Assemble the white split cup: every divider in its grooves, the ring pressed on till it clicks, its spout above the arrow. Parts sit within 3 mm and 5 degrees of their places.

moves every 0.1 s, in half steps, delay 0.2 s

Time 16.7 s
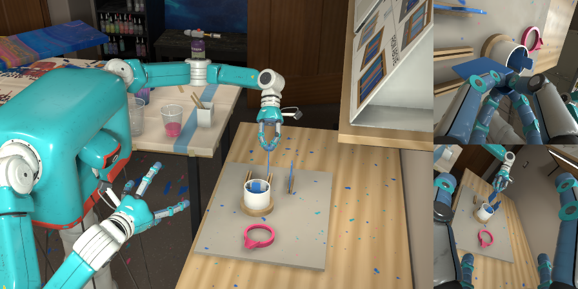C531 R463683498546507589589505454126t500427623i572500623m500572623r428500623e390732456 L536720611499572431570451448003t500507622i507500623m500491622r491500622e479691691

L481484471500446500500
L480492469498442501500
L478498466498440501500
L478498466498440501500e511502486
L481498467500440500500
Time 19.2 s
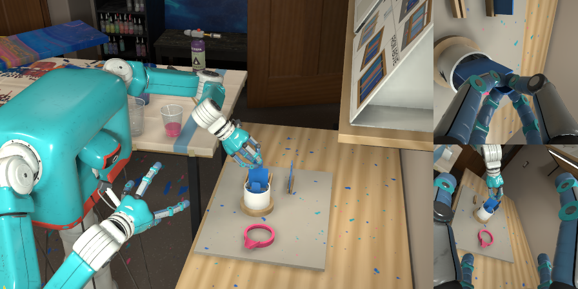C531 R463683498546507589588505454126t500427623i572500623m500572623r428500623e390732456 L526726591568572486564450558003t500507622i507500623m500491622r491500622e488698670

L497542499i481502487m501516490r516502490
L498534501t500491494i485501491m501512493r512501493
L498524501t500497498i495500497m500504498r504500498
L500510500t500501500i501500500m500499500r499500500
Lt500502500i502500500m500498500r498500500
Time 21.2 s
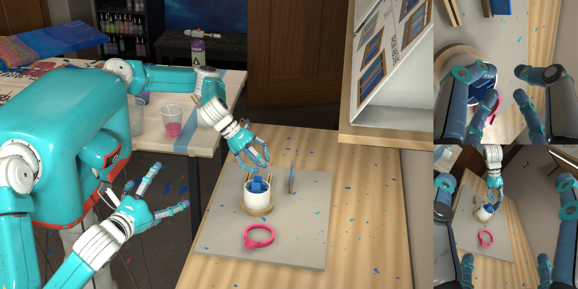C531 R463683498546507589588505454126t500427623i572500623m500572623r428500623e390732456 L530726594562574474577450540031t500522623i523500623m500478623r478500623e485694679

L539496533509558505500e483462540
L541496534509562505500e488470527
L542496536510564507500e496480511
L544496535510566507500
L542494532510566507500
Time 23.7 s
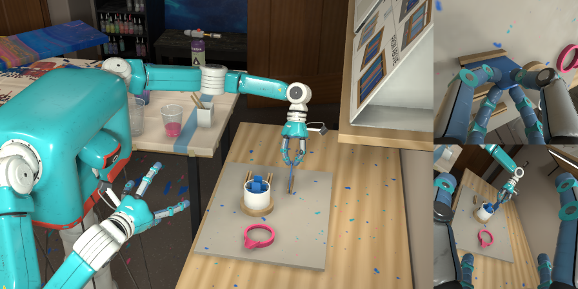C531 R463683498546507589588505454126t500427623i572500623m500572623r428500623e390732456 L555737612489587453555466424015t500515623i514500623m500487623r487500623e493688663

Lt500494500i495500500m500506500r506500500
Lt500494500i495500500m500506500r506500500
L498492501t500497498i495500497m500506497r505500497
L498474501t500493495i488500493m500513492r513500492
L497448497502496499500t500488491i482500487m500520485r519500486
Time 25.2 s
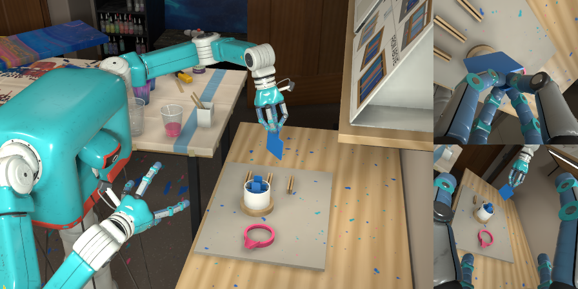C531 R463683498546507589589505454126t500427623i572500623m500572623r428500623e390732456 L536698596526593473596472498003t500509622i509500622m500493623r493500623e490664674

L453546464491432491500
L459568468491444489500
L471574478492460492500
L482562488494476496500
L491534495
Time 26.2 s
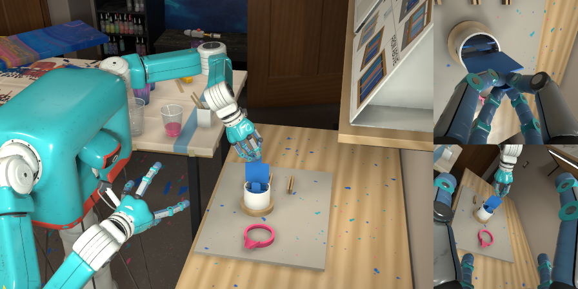C531 R463683498546507589588505454126t500427623i572500623m500572623r428500623e390732456 L524715587547588489576466555003t500509622i509500622m500493623r493500623e493670665

L500504500498504501500
L502510499496504502500
L502510499496502502500
L499512498
L497514499
L498520501
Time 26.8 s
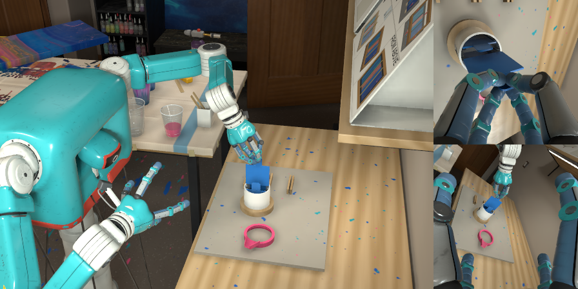C531 R463683498546507589588505454126t500427623i572500623m500572623r428500623e390732456 L525718586546588487578468554003t500509622i509500622m500493623r493500623e493672666

L498528501
L498534501
L498540501
L498542501
L498538501
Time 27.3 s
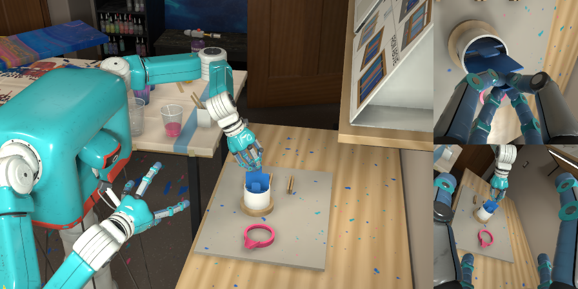C531 R463683498546507589588505454126t500427623i572500623m500572623r428500623e390732456 L524726586546588487578468554003t500509622i509500622m500493623r493500623e493677666

L498530501t500492495i487499492m500515490r514499491
L498518501t500497499i495500498m500505498r505500498
L500508500t500501500i501500500m500499500r499500500
Lt500502500i502500500m500498500r498500500
Lt500503499i503500499m500497499r497500499
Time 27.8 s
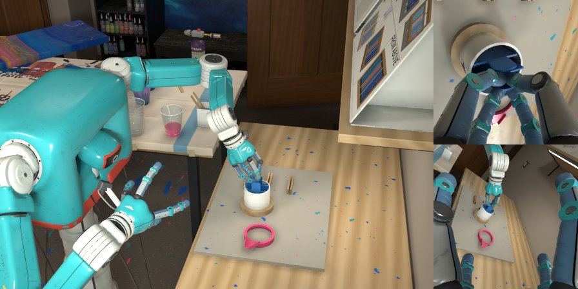C531 R463683498546507589588505454126t500427623i572500623m500572623r428500623e390732456 L524734586546588487578468554004t500510623i509500623m500492623r492500623e493682665

L498498501
Lt500502500
Li502500500m500498500
Lt500499500i502500501m500498501
Li502500501m500498501
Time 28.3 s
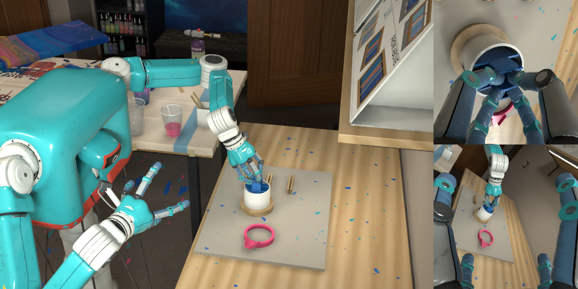C531 R463683498546507589588505454126t500427623i572500623m500572623r428500623e390732456 L524735586546588487578468554010t500513622i512500622m500490622r489500622e493682665

L498496501i502500501m500498501
L498488501i502500501m500498501
L500480500t500504500i506500501m500491501r494500500
L500474500t500513501i514500501m500484500r485500501
L499470498501502502500t500522501i521500501m500478500r477500501
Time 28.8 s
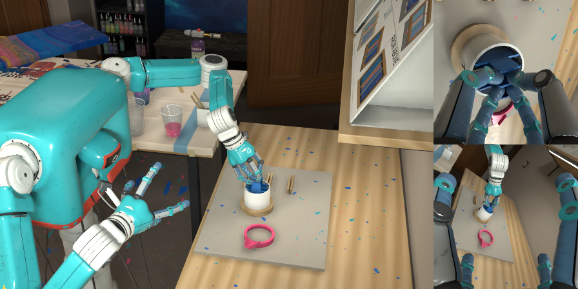C531 R463683498546507589588505454126t500427623i572500623m500572623r428500623e390732456 L524734586546588487578468554011t500512622i514500622m500488623r489500622e493681665

L499470487502504505500t500527501i530500501m500469500r473500501
L500472476504506509500t500528500i538500500m500462500r471500500
L501478462507510512500t500527500i531500499m500470499r471500499
L499486454509514516500i519500499m500482499
L502492449508516518500i508500500m500492500r488500499
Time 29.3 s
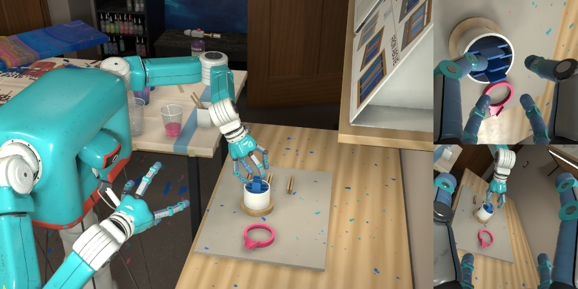C531 R463683498546507589588505454126t500427623i572500623m500572623r428500623e390732456 L525727583541590487581470550079t500545623i546500623m500453623r457500624e494677660

L502496445509516520500
L502504440511516519500
L501512438512516521500
L502528440512516521500
L504544444509516520500
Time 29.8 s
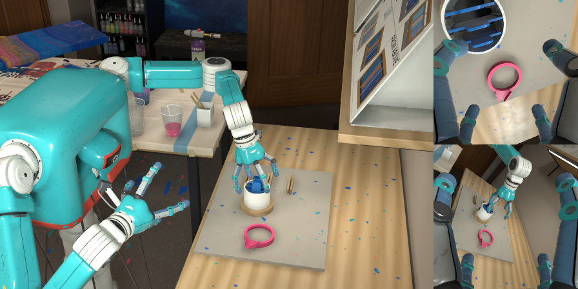C531 R463683498546507589588505454126t500427623i572500623m500572623r428500623e390732456 L525728566520598492593484534105t500559623i559500623m500441623r441500623e496677640

L502554449508516518500
L501556453507514516500
L502548460507510512500
L501538469506508508500
L499520483
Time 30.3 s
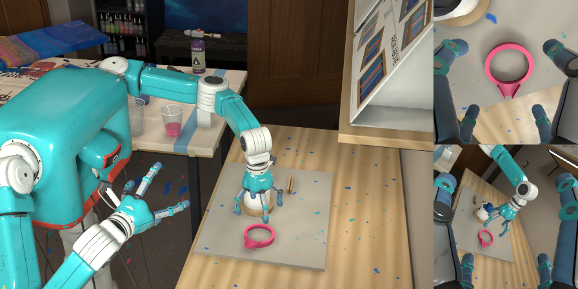C531 R463683498546507589588505454126t500427623i572500623m500572623r428500623e390732456 L525741553503600499598498521105t500559623i559500623m500441623r441500623e491683617

hold
hold
L501496502500500500500
L500498500
hold
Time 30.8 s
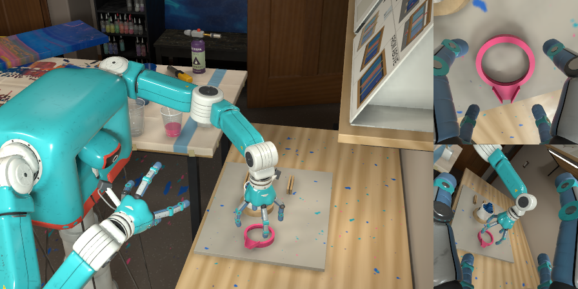C531 R463683498546507589588505454126t500427623i572500623m500572623r428500623e390732456 L525745550500600500598500518105t500559623i559500623m500441623r441500623e489685612

L498500501
L496516502
L496534502498498501500t500494500i496500500m500505500r505500500
L498542501t500493500i495500500m500506500
L499538503500498500500i495500500r506500500
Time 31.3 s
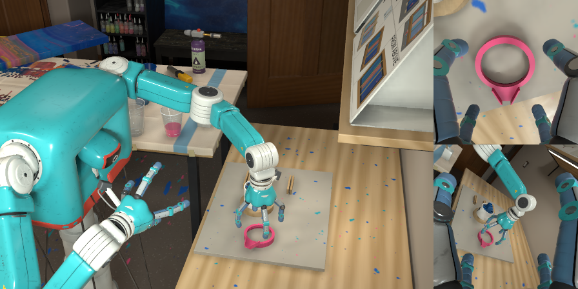C531 R463683498546507589588505454126t500427623i572500623m500572623r428500623e390732456 L525749550500600500598500518103t500558623i559500623m500442623r442500623e488687612

L498530501t500498500i495500500m500506500r506500500
L498522501i495500500m500506500r506500500
L500512500i495500500m500506500r506500500
Lt500498500i495500500m500506500r505500500
L498498501t500497500i495500500m500506500r506500500
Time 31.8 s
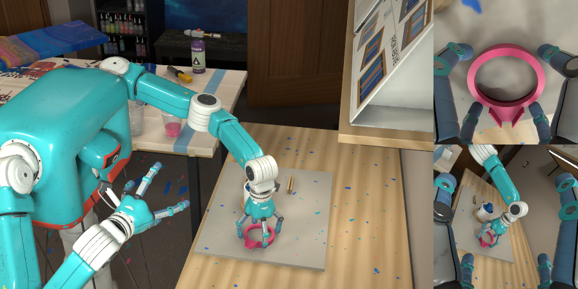C531 R463683498546507589588505454126t500427623i572500623m500572623r428500623e390732456 L525757551499600500598501519090t500553623i552500623m500450623r450500623e486691611

Lt500496500i499500500m500501500r501500500
Lt500496500
Lt500501500i499500500m500502500r502500500
L498492501t500488499i479500498m500521497r521500497
L498472501t500475495i462500490m500539489r538500489
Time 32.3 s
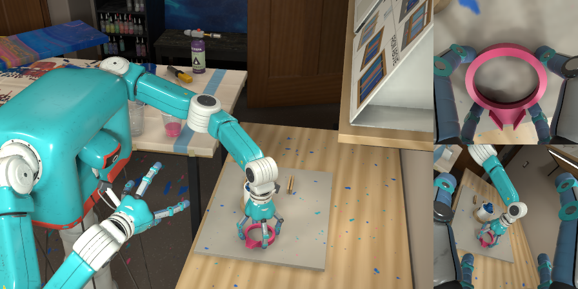C531 R463683498546507589588505454126t500427623i572500623m500572623r428500623e390732456 L525757551500600500598500519085t500550623i550500623m500452623r452500623e487691611

L499444503500502500500t500465491i451500482m500548481r548500481
L500420515499514498500
L499406531500530500500
L498402555500552500500
L498410575500570500500
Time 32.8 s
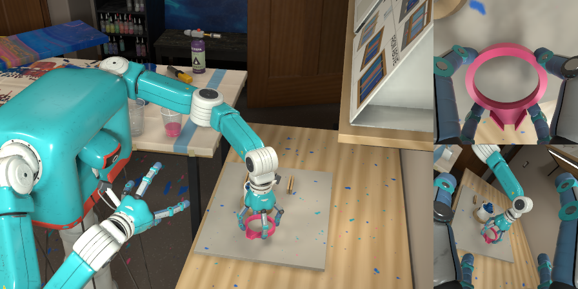C531 R463683498546507589588505454126t500427623i572500623m500572623r428500623e390732456 L525744553500600500599500512080t500548623i547500623m500455623r455500623e491683618

L500432590501580502500
L500456594501586502500
L498484590501586502500
L500504583500578500500
L500512564500560500500
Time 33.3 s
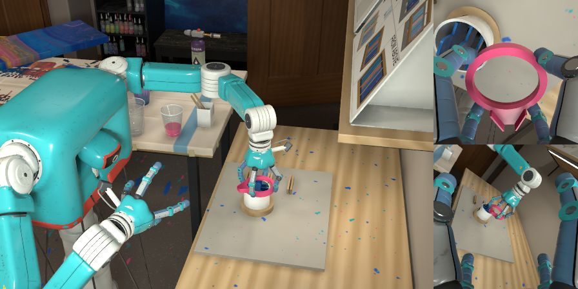C531 R463683498546507589589505454126t500427623i572500623m500572623r428500623e390732456 L526727574500600500584500445080t500548623i547500623m500455623r455500623e496675643

L499510542500540500500
L497506519501520502500
hold
L498498501
hold
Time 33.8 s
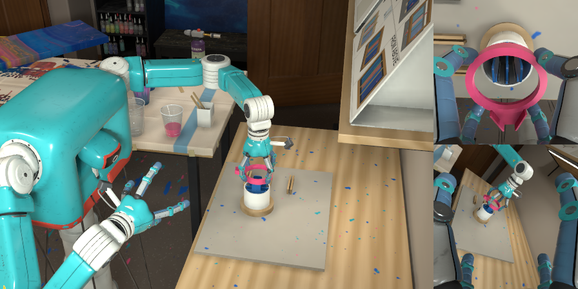C531 R463683498546507589588505454126t500427623i572500623m500572623r428500623e390732456 L526730587500600500555500416080t500548623i547500623m500455623r455500623e496676653

L498498501500502500500
L497508499501508497500
L497520497501512497500
L495530498500510500500
L497532499
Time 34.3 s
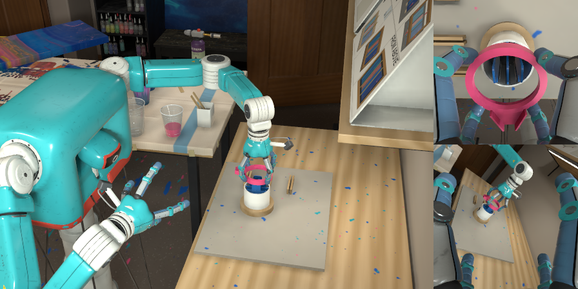C531 R463683498546507589588505454126t500427623i572500623m500572623r428500623e390732456 L526731587500600501552500414080t500548623i547500623m500455623r455500623e496677652

L498526501
L498520501
L498518501
L498518501
L500520500
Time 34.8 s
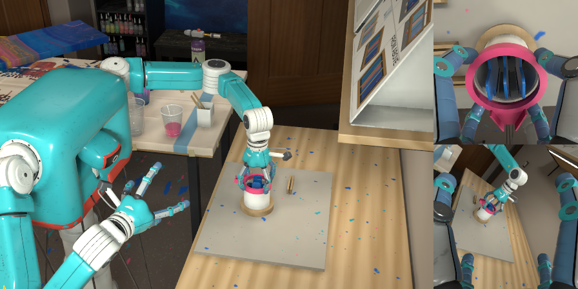C531 R463683498546507589588505454126t500427623i572500623m500572623r428500623e390732456 L525739586500600501549501413080t500548623i547500623m500455623r455500623e495681652

L498522501
L498530501
L501534502
L499534503
L499532503
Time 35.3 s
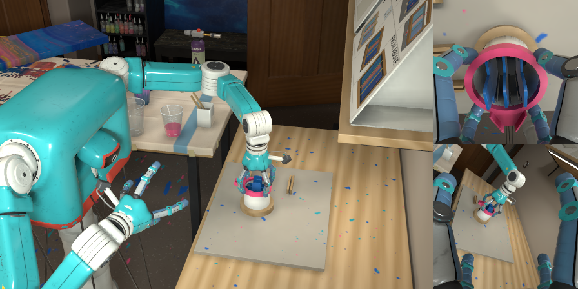C531 R462683499546507589588505454126t500427623i572500623m500572623r428500623e390732456 L525741586501600500549500413079t500547623i547500623m500455622r455500622e495682652

L499520503
L499506503
L499494503
L499484503
L498482501
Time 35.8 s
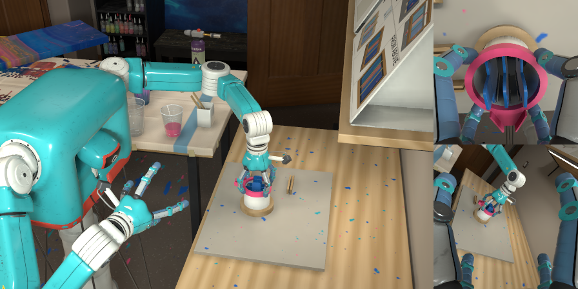C531 R463683498546507589588505454126t500427623i572500623m500572623r428500623e390732456 L525741586500600501549500413079t500548623i547500623m500455623r455500622e495682652

hold
hold
hold
L500500500
L500504500t500475495i463500490m500537489r537500489
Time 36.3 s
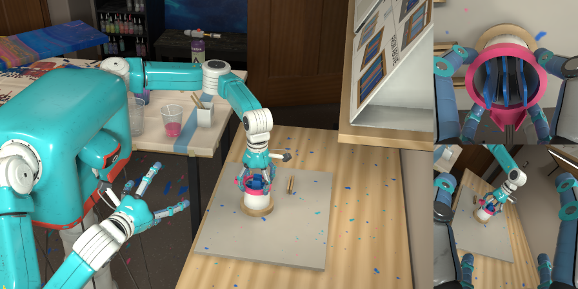C531 R463683498546507589588505454126t500427623i572500623m500572623r428500623e390732456 L525739586500600501549501413079t500547623i547500623m500455623r455500622e495681652

L498506501t500491500i486500499m500513499r513500499
L498502501t500501500i501500500m500499500r499500500
L498500501t500502500i502500500m500498500r498500500
Lt500503500i503500500m500497500r498500500
Lt500503500i503500500m500497500r497500500
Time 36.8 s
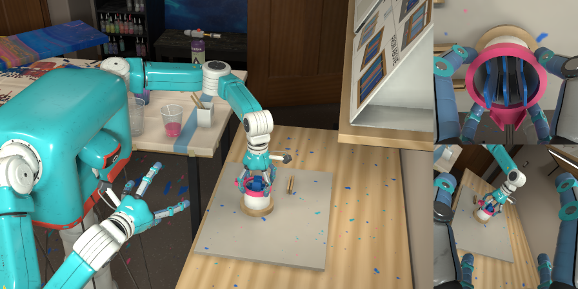C531 R463683498546507589588505454126t500427623i572500623m500572623r428500623e390732456 L525741586500600501549501413086t500551623i550500623m500452623r452500623e495682652

L498494501t500504500i504500500m500495500r495500500
L498482501t500511500i511500500m500488500r487500500
L498468501t500509500m500488500
L498456501
L495448502499500498500m500496500
L480442509494500485500r499500500
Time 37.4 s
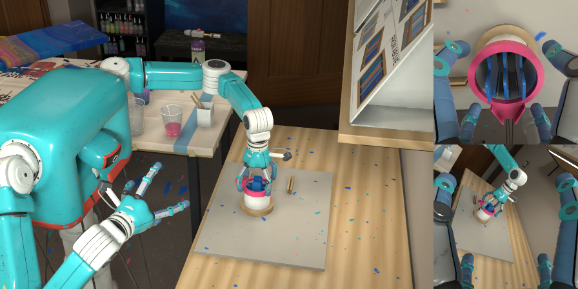C531 R463683498546507589588505454126t500427623i572500623m500572623r428500623e390732456 L525736586500600501549500413107t500561623i560500623m500441623r440500623e495679652

L464438518486500473500
L448436530479500463500
L437436536475500454500
L431442537474500450500
L429446533475500452500
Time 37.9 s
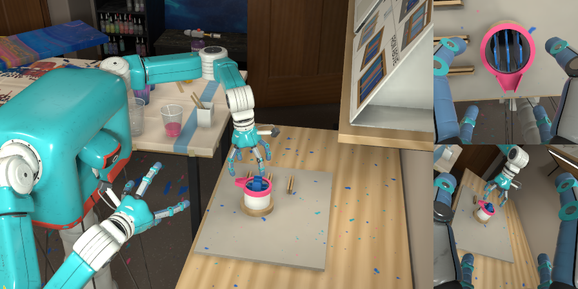C531 R463683498546507589589505454126t500427623i572500623m500572623r428500623e390732456 L518720591523597489547479414110t500562623i562500623m500438623r438500623e491671671

L440456529478500460500
L455466522482502469500
L474480511490502483500
L491492504
hold
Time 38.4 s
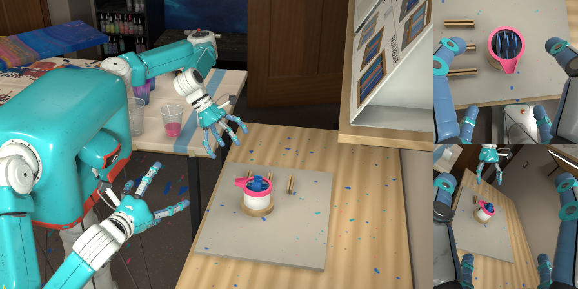C531 R463683498546507589589505454126t500427623i572500623m500572623r428500623e390732456 L504708598556577470532446422110t500562623i562500623m500438623r438500623e484668686

hold
hold
hold
hold
L498498501
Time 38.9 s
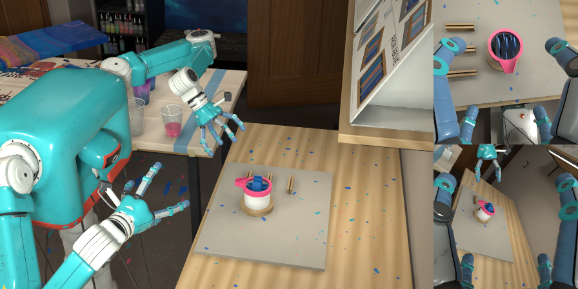C531 R463683498546507589588505454126t500427623i572500623m500572623r428500623e390732456 L503708598557577470532446422110t500562623i562500623m500438623r438500623e484668686

hold
hold
hold
hold
hold
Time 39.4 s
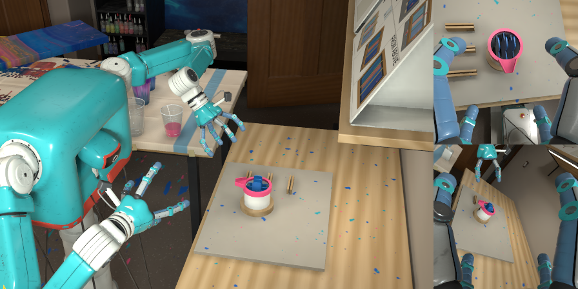C531 R463683498546507589588505454126t500427623i572500623m500572623r428500623e390732456 L503708598557577470532446422110t500562623i562500623m500438623r438500623e484668686

done
